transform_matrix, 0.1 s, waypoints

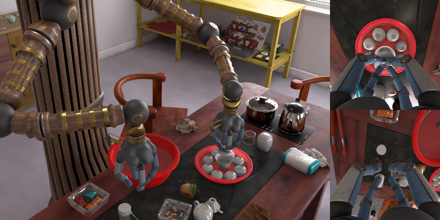R 489 -431 219, -1 0 -100, 74 68 0, 37, tips 0 -28 179, 28 0 179, 0 28 179, -28 0 179. L 683 32 116, 0 0 -100, -92 -38 0, 19, tips 0 19 179, 22 0 176, -1 -20 179, -21 0 176. Base. Camera 966 -1289 1108, -34 78 -52, 91 41 2
right matrix: -0.677 0.736 -0.005 0.489 0.736 0.677 0.002 -0.431 0.005 -0.003 -1.000 0.219; gripper: 0.037; thumb: 0.000 -0.028 0.179; index: 0.028 0.000 0.179; middle: 0.000 0.028 0.179; ring: -0.028 0.000 0.179
left matrix: 0.380 -0.925 0.001 0.683 -0.925 -0.380 -0.001 0.032 0.002 -0.001 -1.000 0.116; gripper: 0.019; thumb: 0.000 0.019 0.179; index: 0.022 0.000 0.176; middle: -0.001 -0.020 0.179; ring: -0.021 0.000 0.176
base: 0.000 0.000 0.000

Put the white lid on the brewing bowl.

right matrix: -0.677 0.736 -0.005 0.489 0.736 0.677 0.002 -0.430 0.005 -0.003 -1.000 0.220; gripper: 0.036
left matrix: 0.383 -0.924 -0.002 0.683 -0.924 -0.383 0.001 0.032 -0.002 0.002 -1.000 0.102; gripper: 0.004; thumb: 0.000 0.015 0.177; index: 0.021 0.000 0.176; middle: 0.000 -0.014 0.176; ring: -0.020 0.000 0.176
